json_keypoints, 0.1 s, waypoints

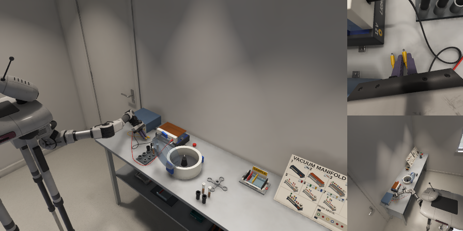R 865 -198 33, 11 -59 -80, -98 -19 0, 11. Base. Camera -134 -1388 1177, 64 56 -52, 65 -76 -1
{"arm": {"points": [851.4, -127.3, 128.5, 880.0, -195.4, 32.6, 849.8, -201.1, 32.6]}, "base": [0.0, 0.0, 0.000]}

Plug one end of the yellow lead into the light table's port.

{"arm": {"points": [841.9, -135.5, 146.1, 871.1, -202.3, 50.2, 851.9, -207.8, 50.3]}, "base": [-0.2, 0.2, 0.000]}
